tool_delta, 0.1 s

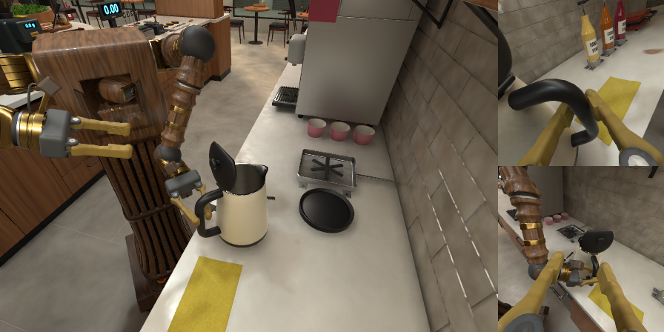R -249 277 413, 85 37 38, 35 13 -93, 55. L -111 482 386, 53 30 -79, -84 3 -55, 15. Camera 659, 1 64 77, 100 -1 0

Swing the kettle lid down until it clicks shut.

R487520524503502503500 L484535485496500507485
